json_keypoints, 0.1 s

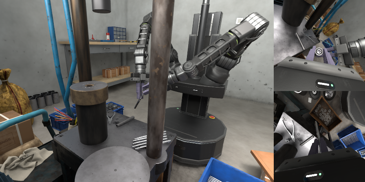R 503 -187 119, 24 16 -96, -83 54 -12, 11. L 527 -137 180, 24 -83 -51, -68 -52 52, 31. Camera 1205 271 432, -78 -54 -31, -57 82 2
{"right": {"points": [474.4, -206.4, 233.7, 516.0, -195.3, 120.6, 490.2, -178.4, 117.0]}, "left": {"points": [497.6, -37.7, 240.6, 509.6, -149.9, 192.6, 544.0, -123.7, 166.4]}}

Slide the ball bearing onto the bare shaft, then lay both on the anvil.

{"right": {"points": [474.3, -206.6, 234.1, 511.3, -192.3, 120.4, 494.6, -181.5, 118.1]}, "left": {"points": [495.8, -42.2, 233.8, 517.7, -146.9, 178.3, 532.3, -135.8, 167.2]}}
